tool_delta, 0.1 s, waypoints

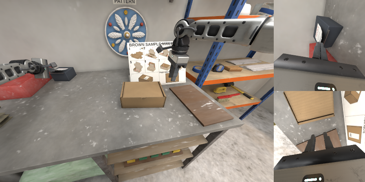R 184 230 423, 0 100 1, -2 -1 100, 28. L -580 261 583, -25 46 85, 1 88 -47, 0. Base. Head 0 37. Camera 374, 0 60 80, 100 0 0

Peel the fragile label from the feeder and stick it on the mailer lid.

R501500500500500500500 L500475481500499500499 B500500500 E499500
